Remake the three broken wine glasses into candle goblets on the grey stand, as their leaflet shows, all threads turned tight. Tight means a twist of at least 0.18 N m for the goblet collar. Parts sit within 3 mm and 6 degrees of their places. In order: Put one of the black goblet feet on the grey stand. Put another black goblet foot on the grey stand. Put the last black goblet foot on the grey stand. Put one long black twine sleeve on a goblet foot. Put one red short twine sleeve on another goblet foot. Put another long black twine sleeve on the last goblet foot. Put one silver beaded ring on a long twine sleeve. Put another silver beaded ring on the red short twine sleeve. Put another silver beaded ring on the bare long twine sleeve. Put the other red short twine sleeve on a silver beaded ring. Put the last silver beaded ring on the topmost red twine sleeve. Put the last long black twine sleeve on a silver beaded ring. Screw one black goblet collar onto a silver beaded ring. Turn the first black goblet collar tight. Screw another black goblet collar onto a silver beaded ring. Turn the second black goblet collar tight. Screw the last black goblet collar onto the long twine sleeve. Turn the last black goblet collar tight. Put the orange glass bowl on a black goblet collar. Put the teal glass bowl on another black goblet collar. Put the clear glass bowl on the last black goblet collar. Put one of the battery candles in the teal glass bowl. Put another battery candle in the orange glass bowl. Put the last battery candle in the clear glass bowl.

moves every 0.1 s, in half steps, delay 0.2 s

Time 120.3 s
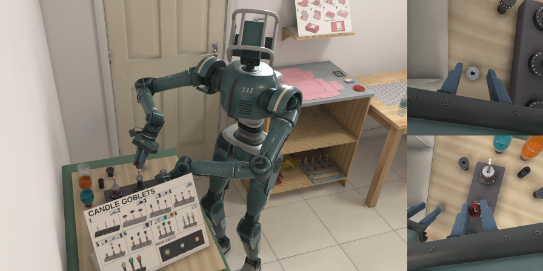C534 R438770592467587463425500566020e436725685 L462797563452586484468500595045e563746565

R500512500
hold
hold
R500518500
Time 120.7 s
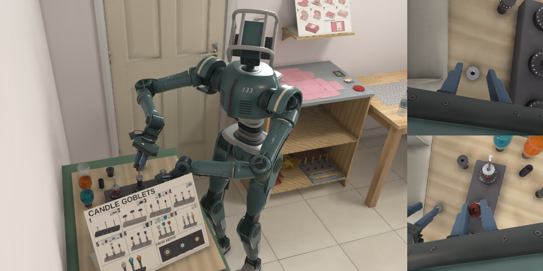C534 R438772592467587463425500566020e437726685 L462797563452586484468500595045e563746565

R500534500
R501542502
R501540502
R500528500
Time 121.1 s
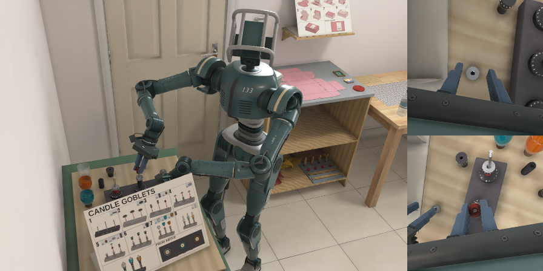C534 R438778592467587463425500566020e437729686 L462797563452586484468500595045e563746565

R500512500500498500515
R500504500
hold
hold
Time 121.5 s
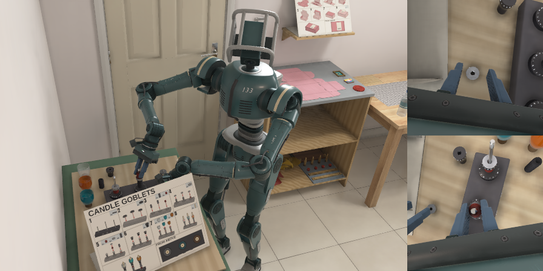C534 R438782592467587462424500565030e437730686 L462797563452586484468500595045e563746565

hold
hold
L500522500
L499544503
L499554503
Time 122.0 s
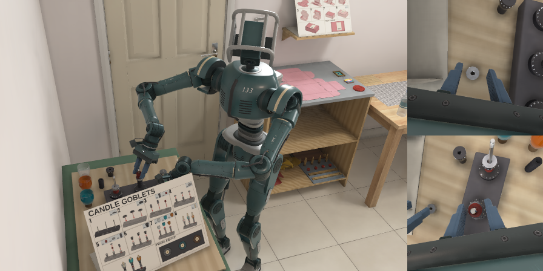C534 R438782592467587462424500565035e437730686 L461797563452586484468500595045e563746565

L500548500
L502534499
L500520500
L500508500
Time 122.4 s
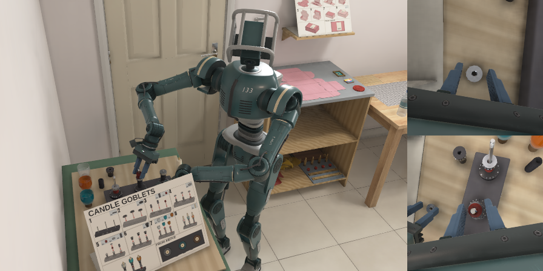C534 R438782592467587462424500565035e437730686 L461809563452586484468499595045e562750569

hold
hold
L500500500500500500476
hold
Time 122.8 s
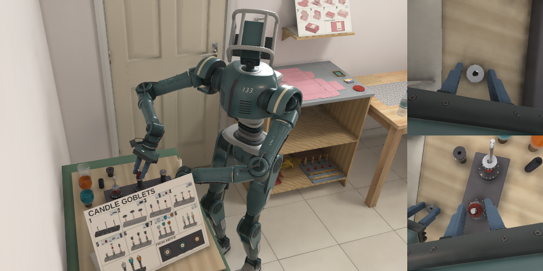C534 R438782592467587462424500565035e437730686 L461810563452586484468500595045e562751569

hold
hold
hold
hold
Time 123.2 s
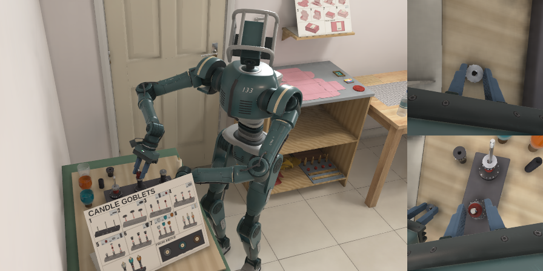C534 R438782592467587462424500565035e437730686 L461810563452586484468500595030e562751569

R500472500 L498480505
R500444500500500500503 L496458511499504498500
R492428502 L492444526499510498500
R480430505 L487440542500516500500
R461448512 L479434550500518500500
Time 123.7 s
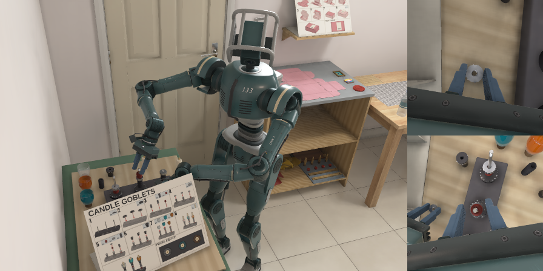C534 R438774592467587462424500565038e437728686 L461804565452587485470500595030e562749568

R443476516 L477430553500520500500
R427508519499498498500 L473430555500522500500
R419532521499494498500 L470432554500522500500
R417552522500492500500e498506528 L468432553500520500500
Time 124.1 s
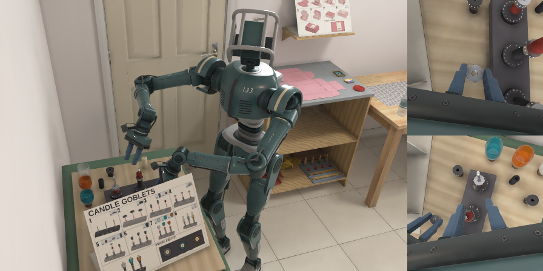C534 R428765595467587462424500565038e435723689 L456789576451587492484500599030e559744567

R417560522500492500500e500510522 L465432552500520500500
R419564521500492500500 L465438548500518500500
R423566519500492500500 L468448540500514500500
R429562518499494503500 L476462529500510500500
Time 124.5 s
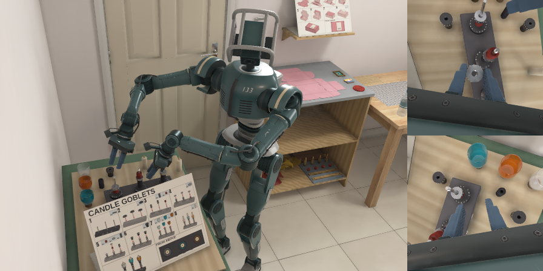C534 R410777599471587460420501560038e435725695 L449774588450587499500501600030e551736569

R439554516499494503500 L484476519
R457540512500496500500 L493488508
R473524504500498500500 L498496501
R487512502500498500500 L500500500
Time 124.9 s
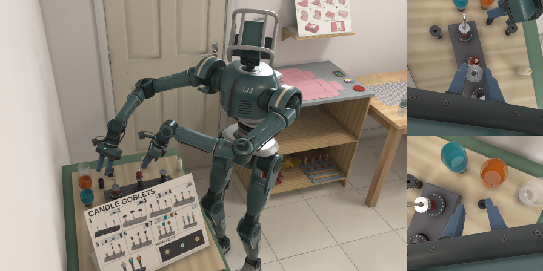C534 R394791603472587459417500556038e436731695 L444767593450587502506501600030e544731573

hold
hold
hold
L483504501
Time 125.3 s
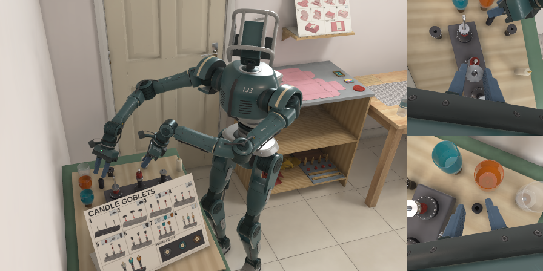C534 R392792604473587458417500555038e436731694 L444767593450587502505501600030e544731573

L466508503
L467512505
L479514501
L491514500
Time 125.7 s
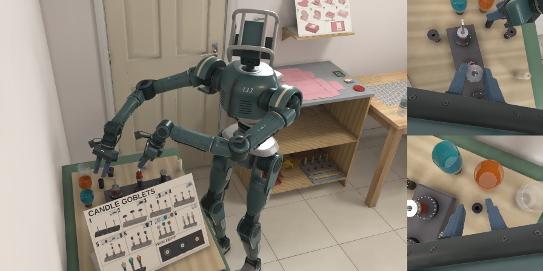C534 R392792604472587459417500556038e436731694 L439769594450587502505500600030e540730577

L497514499
L500516500
L500518500
L500512500
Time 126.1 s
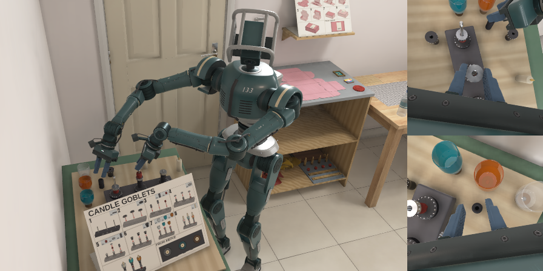C534 R392792604472587459417500556038e436731694 L438771594450587502505501600030e539731579

hold
hold
L500512500
L500522500
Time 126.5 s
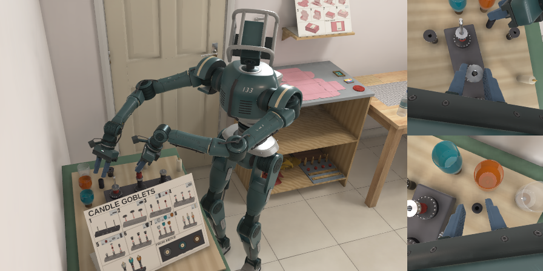C534 R392792604472587459417500556038e436731694 L438773594450587502505501600030e539732579

L500520500
L500510500500502500515
L500504500
hold
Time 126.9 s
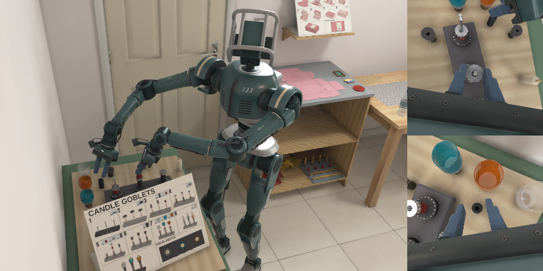C534 R392792603472587459417500556038e436731694 L438777594450587502506501600030e539734579

hold
hold
hold
R499522498
R498544496
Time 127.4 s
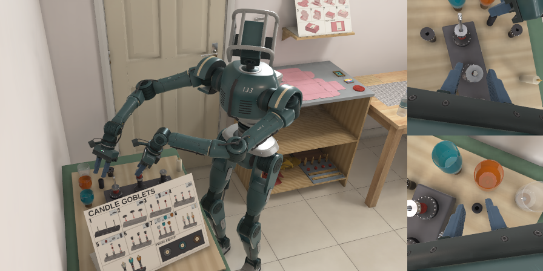C534 R392792604472587459417500556038e436731694 L438777594450587503506500600045e539734579

R501552497
R502546499
R500532500
R500518500
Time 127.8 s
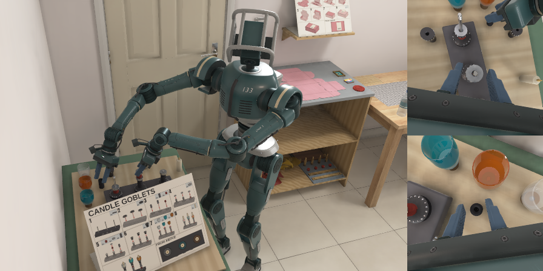C534 R392801603473587459417500556038e437735692 L438777594450587503506500600045e539734579

R500508500
hold
hold
R500500500500500500473
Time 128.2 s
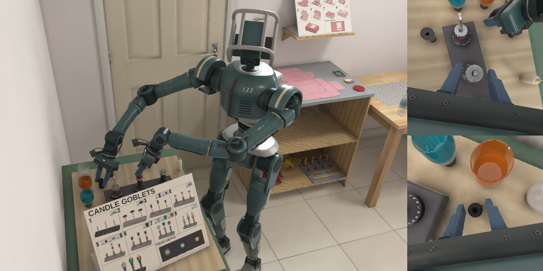C534 R392805603472587459417500556038e438737691 L438777594450587503506501600045e539734579

hold
hold
hold
hold
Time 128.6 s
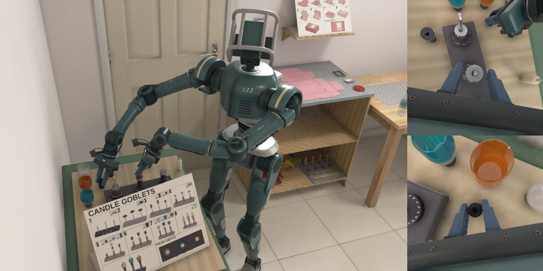C534 R392805603472587458417500556022e438737691 L438777594450587503506501600045e539734579

hold
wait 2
R504476498 L500476500
R511450495 L503450501502498499508
R523428489 L518442500502488495500
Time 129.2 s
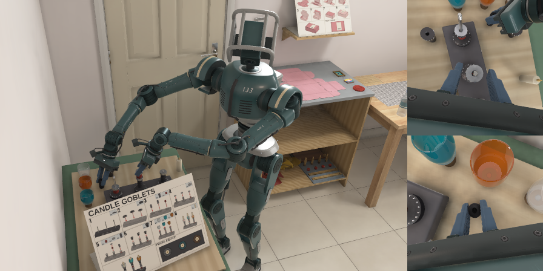C534 R392804603473587459417500556019e438737691 L438777594450587503506500600045e539734579

R536420483 L535454499501476488500
R542416476 L548474495501472484500
R548416470 L559494489501470484500
R551418467500500500500 L565512482502470486500
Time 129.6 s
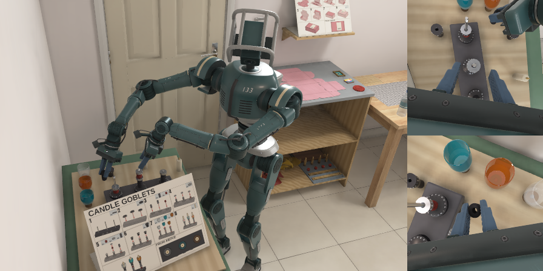C534 R398788600472587458417500556019e436731694 L443766594455589498494500600053e540729577

R553424462 L564522481504470485500
R551436458 L562530481506470484500
R546450458e502474463 L560534482506470484500
R533466467 L559536480506470484500
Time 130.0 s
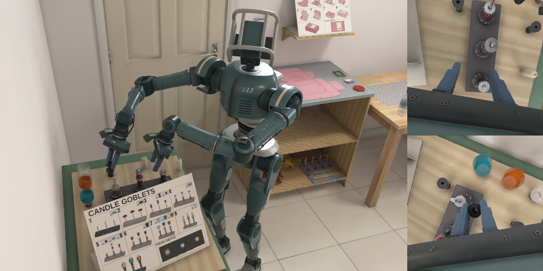C534 R411769591472587458417500555019e435724689 L459769590468594490468499595053e546730570

R520480477 L558536481506470484500
R510492489 L558538483507470486500
R503498496 L556538482509470487500
L556538482509470487500
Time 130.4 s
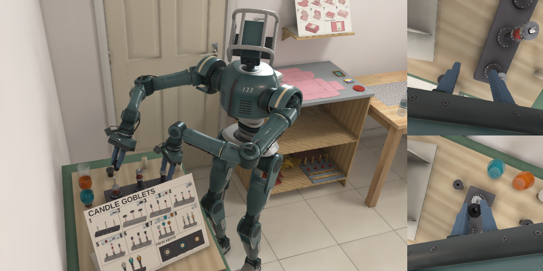C534 R416764586472587458417500556019e436721684 L472777586481598488447500585053e552734567

L557538484509470487500
L555538485510472489500
L554536483510472489500
L550532485511472490500
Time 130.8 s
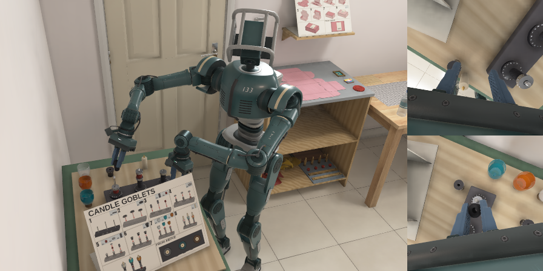C534 R416764586472587458417500555019e436721684 L484786582492599493429500571053e560740564

L545530487509476491500
L531522492507482492500
L520514495505488496500
L510508497
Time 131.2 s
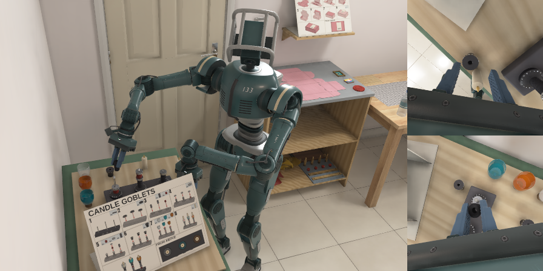C534 R416764586472587458417500555019e436721684 L493792580499600498418500558053e566743563

hold
hold
hold
R492504488
R484508476
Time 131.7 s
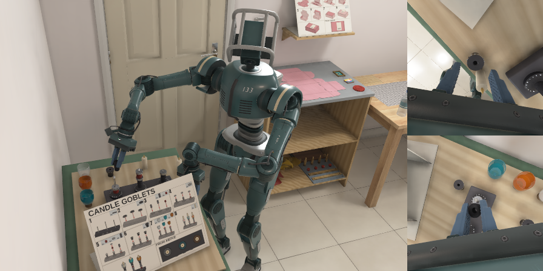C534 R416764586472587458417500555019e436721684 L495793579500600500416500555053e568744562

R486510476
R490512485
R495514494
R499514498
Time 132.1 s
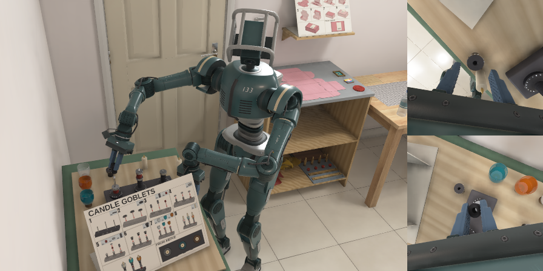C534 R414766582473587458417500555019e437721680 L495793579500600500416500555053e568744562

R500516500
R500518500
R500512500
R500504500
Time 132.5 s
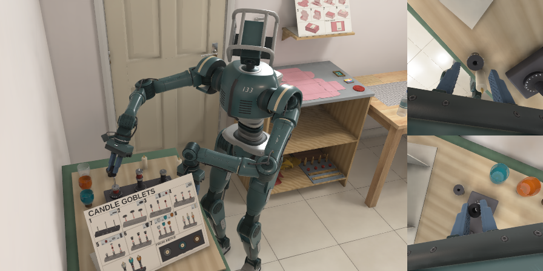C534 R413769582472587458417500555019e438723679 L495793579500600500416500555053e568744562

hold
hold
R500522500
R500546500
R500556500
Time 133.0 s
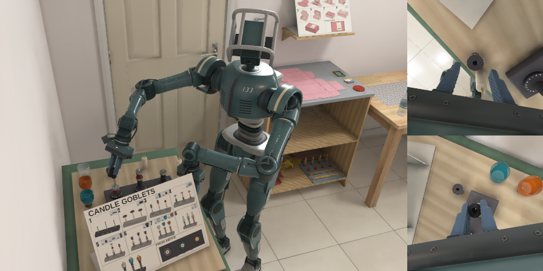C534 R413771581472587458417500555019e438724679 L495793579500600500416500555053e568744562

R500552500
R500534500
R500516500500500500516
hold
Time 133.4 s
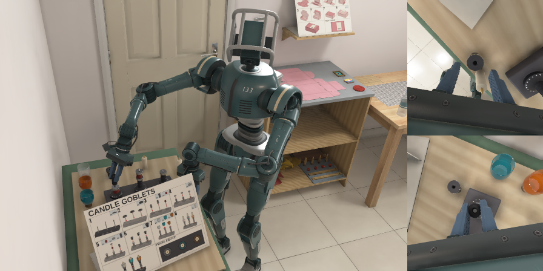C534 R413781581473587458417500555019e439728679 L495793579500600500416500555053e568744562

hold
hold
hold
hold
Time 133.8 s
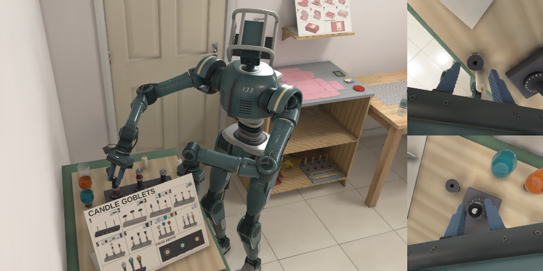C534 R413783581473587458417500555035e439729678 L495793579500600500416500555053e568744562

L501522502
L502542504
L502550504
L501548502
L500534500
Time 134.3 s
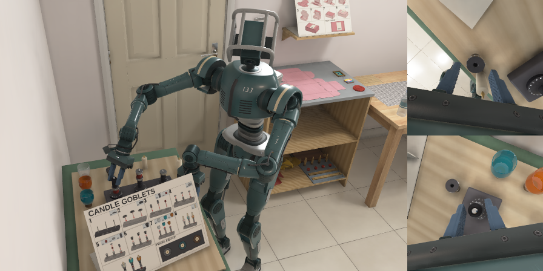C534 R413783581473587458417500555035e439729678 L495799580500600500416500555053e569747563

L500520500
hold
hold
L500500500500500500474
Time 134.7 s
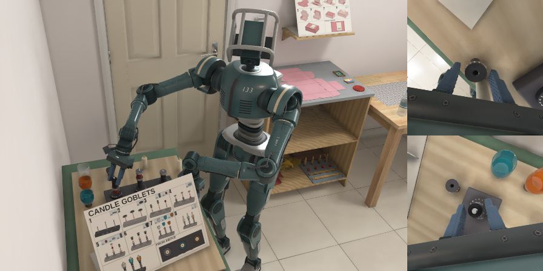C534 R413783581473587458417500555035e439729678 L495805580500600500416500555053e569749565

hold
hold
hold
hold
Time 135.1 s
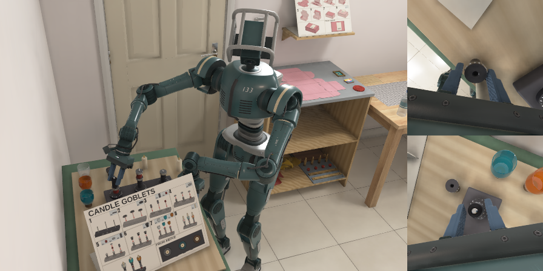C534 R413783581473587458417500555035e439729678 L495805580500600500416500555037e569749565

hold
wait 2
R500476500 L499476498500502500500
R501452502501500502518 L497448499500508500500
R500440509502498499500 L490426503500518500500
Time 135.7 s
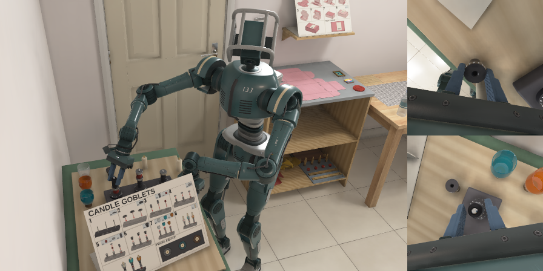C534 R413781581473587458417500555035e439728679 L495804580500600500417500555036e569748564

R496446520505496496500 L483416506500528500500
R490462540512494492500 L473414517502532499500
R486484560517492490500 L464422531502532499500
R482506573519488489500 L456436543500532500500
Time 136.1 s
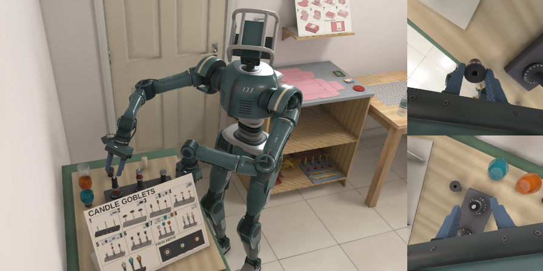C534 R412770586476589462415500553053e437723682 L491786581500600500429500570036e564740562

R476526580521488488500 L450448553500530500500
R474540581523488487500 L444460560500530500500
R474550581524486486500 L444470564500532500500
R475556578525486488500 L448482563499530503500
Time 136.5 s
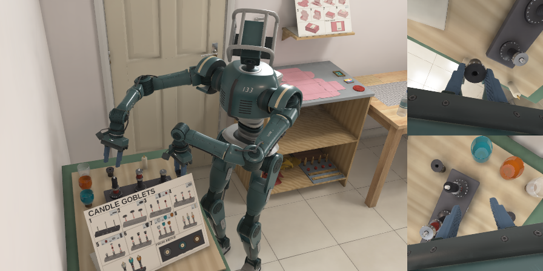C534 R408773601485595473411500546053e435722688 L482775591501600500445500583036e554734566

R475558576524488491500 L452488558499526503500
R476556569523488491500 L465494543500518500500
R477550560521488492500 L477496526500512500500
R485536543517492494500 L490500511
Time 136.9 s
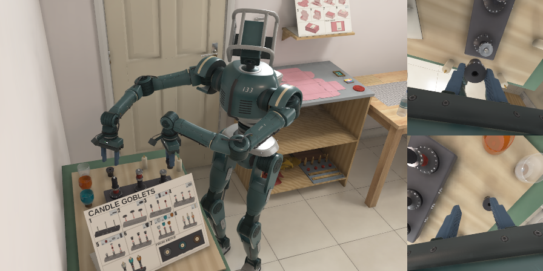C534 R402787620496600491407500536053e435725692 L470771604501600500464500593036e539728577

R492520526511496495500
R497510512504498498500
hold
hold
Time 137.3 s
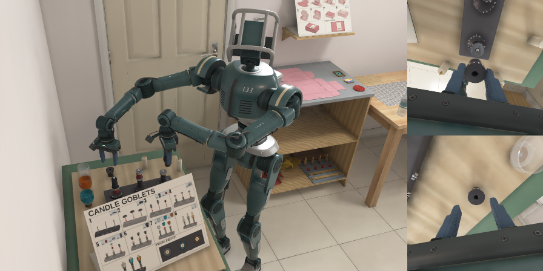C534 R399793626500600500405500532053e436727691 L469771606500600500467500594036e538728578

hold
L487504495
L474508492
L475510494
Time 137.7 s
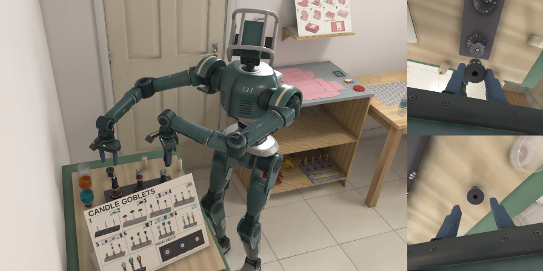C534 R399793626500600500405500532053e436727692 L469771606500600500467500594036e538728578

L484514494
L492514497
L497514499
L500516500
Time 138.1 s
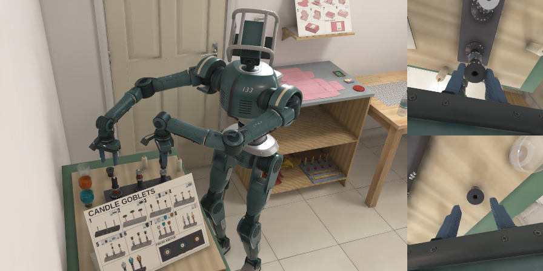C534 R399793626500600499405500532053e436727691 L464774604500600500467500594036e535728582

L500518500
L500512500
L500504500
hold
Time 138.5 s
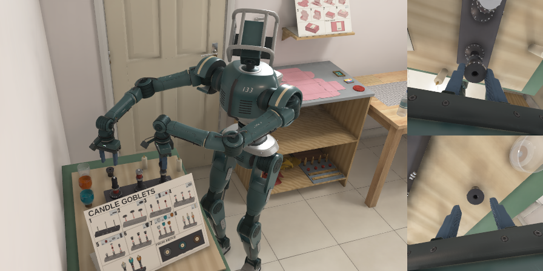C534 R399793626500600499405500532053e436727691 L464777604500600500467500594036e536729582

hold
L500502500
L500506500
L500510500
L500500500
